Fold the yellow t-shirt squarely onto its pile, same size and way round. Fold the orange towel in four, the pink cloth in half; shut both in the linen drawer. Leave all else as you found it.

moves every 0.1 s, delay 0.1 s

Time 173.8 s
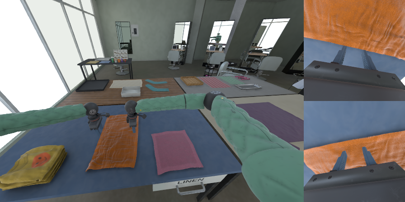C534 R466663383500600501510501400048e590585364 L403663378500600500510500401048e320572288 E493533

R499515499 L503515500
R499514500 L502514500
R500510500 L501510500
R501506499 L501506499
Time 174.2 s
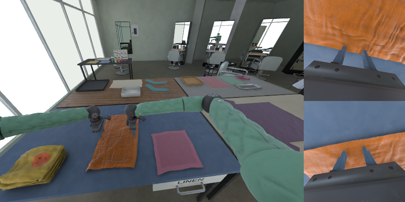C534 R465670383500600501510501401048e588589364 L404670378500600500510500401048e321575290 E493533

R501502499 L501502499
hold
hold
R502498498 L502499497500500501500
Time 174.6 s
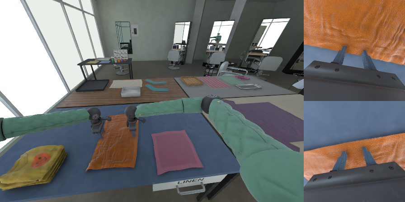C534 R465672383500600501510501401048e588590364 L404672378500600500510500401048e322576290 E493533

R503499497 L504500495
R503500496499500500500 L505500495500501500500
R503500496 L504500495
L503499496
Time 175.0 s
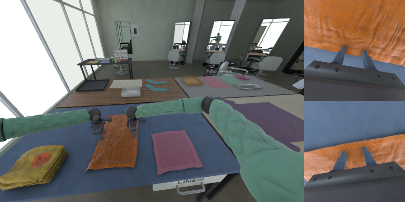C534 R466673382500600500510500401048e588591364 L405673377500600500510500400048e322576290 E493533

hold
R501498499
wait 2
R501500499 L501499499
R501501499 L501501499
